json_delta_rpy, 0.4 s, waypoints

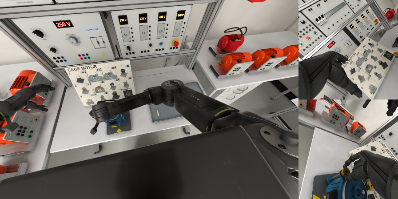R 358 216 180, -1 0 -100, 64 76 0, 2, tips 2 30 105, 22 51 105, 6 38 58, -9 34 52, -18 33 47. L 429 382 337, 38 -18 -91, -82 38 -42, 81, tips 13 10 103, 18 -89 104, 3 -90 105, -11 -90 102, -24 -88 86. Base. Camera 118 -11 721, 49 -10 -86, -20 -98 0

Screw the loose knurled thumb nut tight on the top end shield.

{"right": {"position": {"x": 0.1, "y": -0.4, "z": -0.5}, "grip": 0.00, "thumb": {"thumb_x": 12.2, "thumb_y": 5.9, "thumb_z": -3.0}, "index": {"index_x": -8.1, "index_y": -5.1, "index_z": -3.1}, "middle": {"middle_x": 0.0, "middle_y": 0.0, "middle_z": -0.8}, "ring": {"ring_x": -0.1, "ring_y": 0.0, "ring_z": -0.1}, "little": {"little_x": 0.4, "little_y": 0.0, "little_z": 0.2}}, "left": {"position": {"x": 0.0, "y": -0.2, "z": 0.1}, "thumb": {"thumb_x": 0.0, "thumb_y": -0.1, "thumb_z": 0.0}}, "base": {"forward": -0.2, "left": 0.1, "turn_left": 0.0}}
